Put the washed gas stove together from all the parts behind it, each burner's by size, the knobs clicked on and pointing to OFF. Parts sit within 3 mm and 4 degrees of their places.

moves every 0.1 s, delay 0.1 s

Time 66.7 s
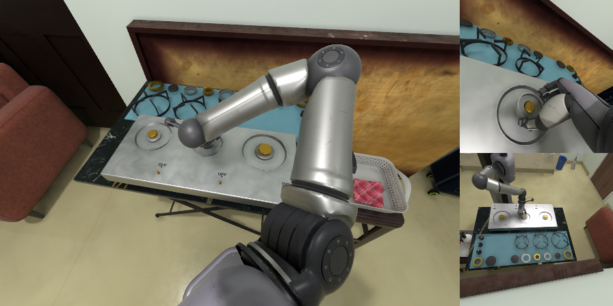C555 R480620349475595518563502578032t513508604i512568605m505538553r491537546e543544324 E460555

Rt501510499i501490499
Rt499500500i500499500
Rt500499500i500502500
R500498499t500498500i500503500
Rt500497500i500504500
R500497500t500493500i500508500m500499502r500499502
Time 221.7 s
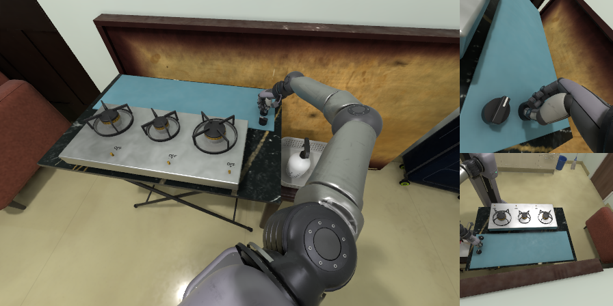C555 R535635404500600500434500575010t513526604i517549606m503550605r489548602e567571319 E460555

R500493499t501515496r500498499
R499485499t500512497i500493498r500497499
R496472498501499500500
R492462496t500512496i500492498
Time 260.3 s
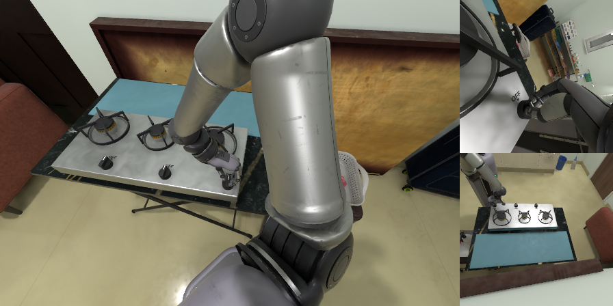C555 R498618312501597476600498496007t512529605i517550605m503549606r489546602e510515300 E460555

R500499499500505500500
hold
hold
R500503499t500514496i500494498e493500497
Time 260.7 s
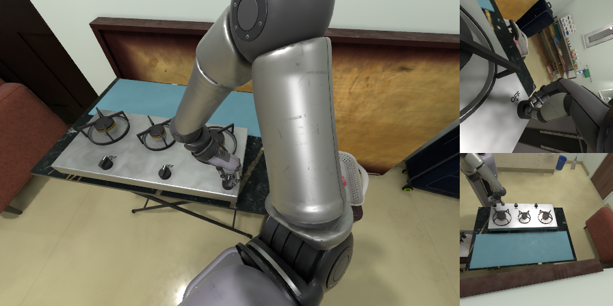C555 R498618312500597476600498491007t512529605i517550605m503549606r489546602e510515300 E460555

R500507499e488501497
R500510499e486503497
R500513499e486505499
R500514499t502515495i500493498m501496498r500498499
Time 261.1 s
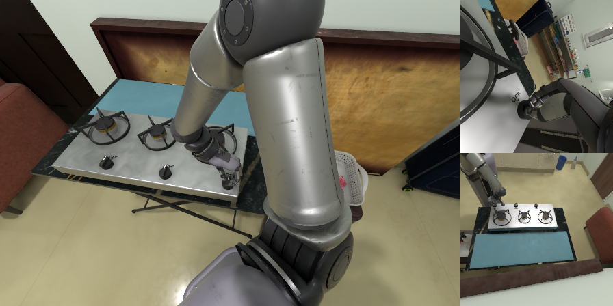C555 R498619312500597476600498491007t512529605i518549605m503548605r489546602e508515300 E460555

R500514499
R500515499500500500500
R500514499
R500510499
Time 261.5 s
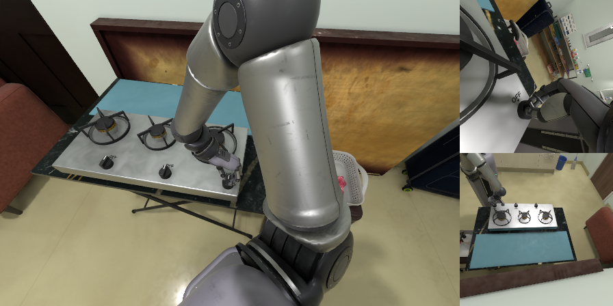C555 R498619313500597477600498491007t512529605i518549605m504548605r489546602e507515299 E460555

R499506499
R499503499
R500499499
R500498499
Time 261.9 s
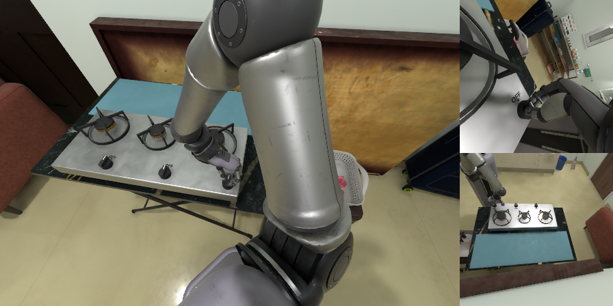C555 R498618312500597477600498491007t512529605i518549605m504549605r489546602e507514298 E460555

R500497499
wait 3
Rt500508498i499496499m500498499r501500500
R500499500t499500500i499500500m500499500r500501500
Rt500499500i500502500m500502500r500502500
Rt500498500i501503500m500503500r499503500
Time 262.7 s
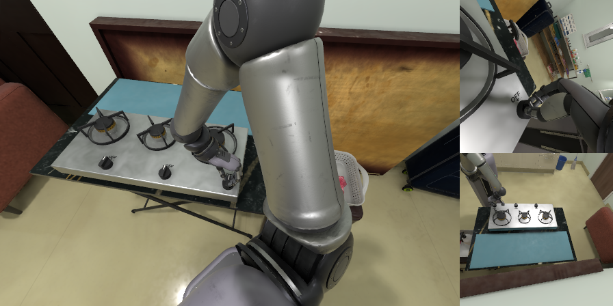C555 R498618312500597477600498491009t513528605i518550606m504549606r490545601e507514297 E460555

Rt500497500i501504500m500504500r500504500
R499497499t500492499i500507500m500508500r500510500
R500492499t500485499i500514500m500515500r500514501
R500486499t500483499i499516499m500517499r500518501
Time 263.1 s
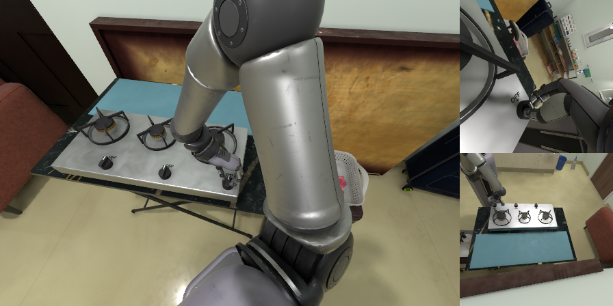C555 R498618312500597477600498491017t513525605i518554606m504554606r489550601e507514297 E460555

R499477500i500512500r500515501e513490491
R498469501r500511500e517488488
R495462507e517489487
R491459513i500501500e514491488
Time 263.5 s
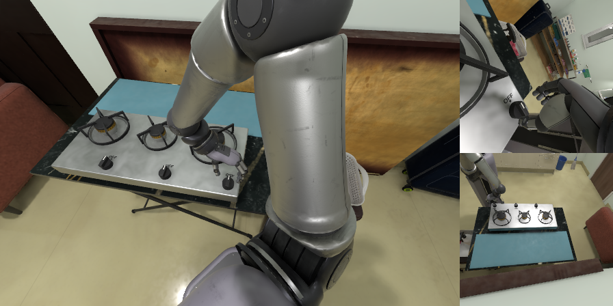C555 R498611312500597477600498491048t513509604i518570606m504570605r489569602e511511294 E460555

R488462520
R487468522
R488477520
R490484515
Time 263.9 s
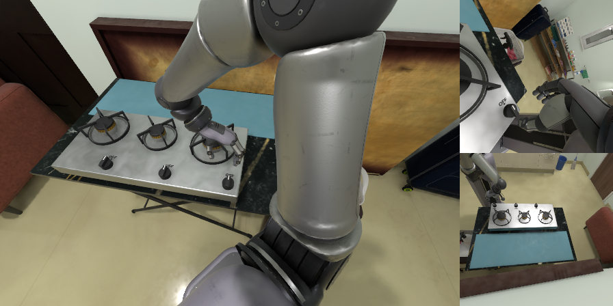C555 R495597318499597477600498491050t513507604i518571606m504571605r489571602e514508291 E460555

R494491509
hold
hold
hold
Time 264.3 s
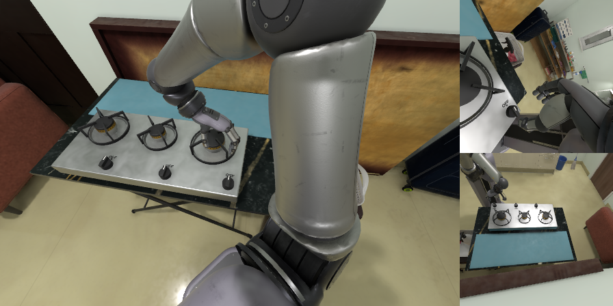C555 R492593323500597477600498491050t513507604i518571606m504571605r489571602e513509291 E460555

hold
hold
hold
hold
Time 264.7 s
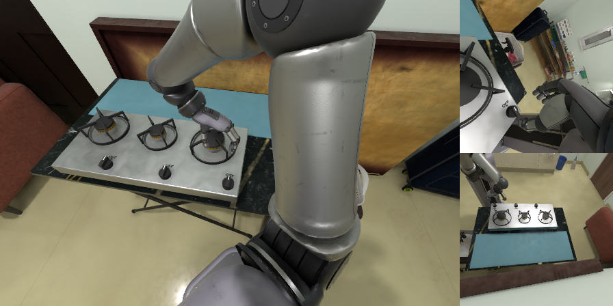C555 R492593323500597477600498491050t513507604i518571606m504571605r489571602e513509291 E460555

hold
hold
hold
hold
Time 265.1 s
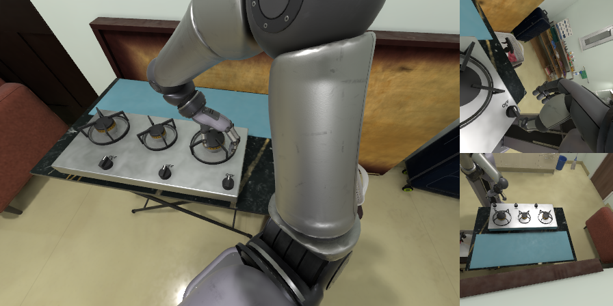C555 R492593323500597477600498491050t513507604i518571606m504571605r489571602e513509291 E460555

done
